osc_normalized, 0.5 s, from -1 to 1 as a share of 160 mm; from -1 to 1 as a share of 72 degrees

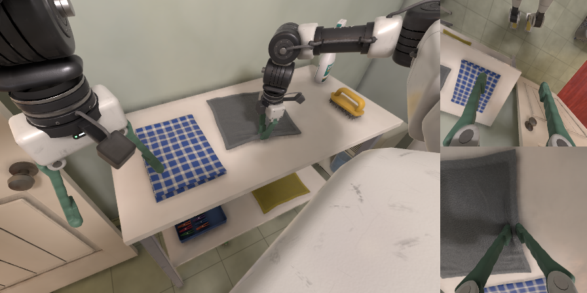R 490 -554 865, 4 -1 -100, -89 45 -4, 7. L 429 -56 1118, 0 0 -100, 0 100 0, 124. Camera 184 -53 1417, 49 -46 -74, -68 -73 0

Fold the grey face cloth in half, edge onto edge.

[0.026, -0.012, -0.006, 0.002, 0.001, 0.001, 0.94, 0.000, 0.000, 0.000, 0.000, 0.000, 0.000, -1.00]
